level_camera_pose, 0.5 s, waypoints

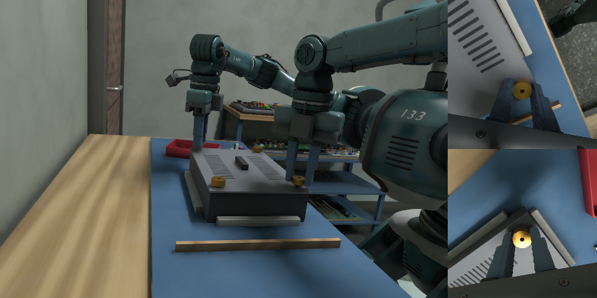R -40 177 763, 0 100 1, 20 -1 98, 22. L 154 178 565, 1 100 0, 88 0 -48, 23. Base. Camera 272, 2 24 97, 100 -10 0
R490544441500600501520499598022 L538545391501600500588500452023 B500500500

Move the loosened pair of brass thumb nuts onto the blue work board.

R490544441500600501433499575000 L538545391501600500591499542000
